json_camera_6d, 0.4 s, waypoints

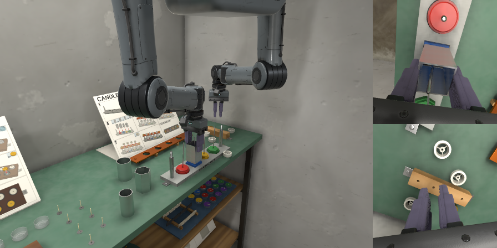R 158 -50 1236, 0 93 35, -100 -2 6, 16. L 31 90 980, 0 94 35, -78 -22 59, 45. Base. Camera 521, 0 -94 -35
{"right": {"position": [0.158, -0.050, 1.236], "rotation": [-0.066, 0.354, -0.933, -0.998, -0.024, 0.061], "gripper": 0.016}, "left": {"position": [0.031, 0.090, 0.980], "rotation": [-0.625, 0.271, -0.732, -0.780, -0.217, 0.587], "gripper": 0.045}, "base": [0.000, 0.000, 0.000]}

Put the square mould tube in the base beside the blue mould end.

{"right": {"position": [0.158, -0.050, 1.236], "rotation": [-0.066, 0.354, -0.933, -0.998, -0.024, 0.061], "gripper": 0.016}, "left": {"position": [0.031, 0.098, 0.983], "rotation": [-0.625, 0.272, -0.732, -0.781, -0.217, 0.586], "gripper": 0.039}, "base": [0.000, 0.000, 0.000]}
